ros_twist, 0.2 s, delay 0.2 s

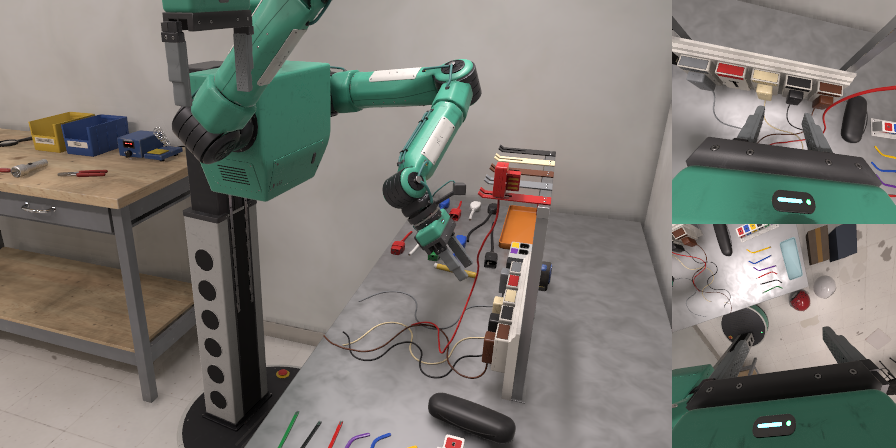R 396 -586 1419, 0 0 -100, 0 -100 0, 110. L 607 -98 996, 64 8 -77, 13 -99 0, 56. Base. Camera 886 -1160 1535, -45 81 -38, 88 48 -1

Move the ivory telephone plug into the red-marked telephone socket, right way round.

right_twist: {linear: {x: 0.000, y: 0.000, z: 0.000}, angular: {x: 0.00, y: 0.00, z: 0.00}}
right_gripper: {position: 0.110}
left_twist: {linear: {x: 0.029, y: 0.074, z: -0.148}, angular: {x: 0.00, y: 0.00, z: 0.00}}
left_gripper: {position: 0.056}
cmd_vel: {linear: {x: 0.000, y: 0.000}, angular: {z: 0.00}}
